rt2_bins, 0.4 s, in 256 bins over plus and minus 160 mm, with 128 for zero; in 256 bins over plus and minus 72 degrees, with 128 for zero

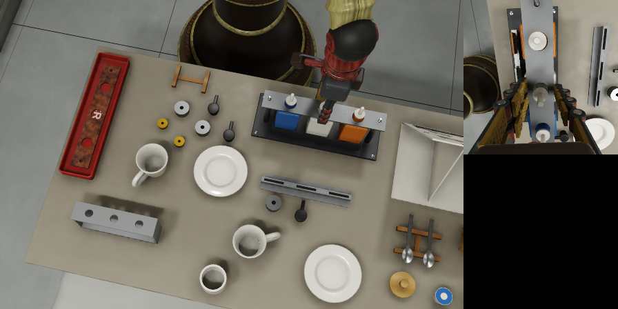R 430 465 139, 0 0 -100, 93 38 0, 41. Camera 965 582 1221, -29 -19 -94, -57 82 0

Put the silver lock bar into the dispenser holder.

0 128 128 128 128 128 128 154
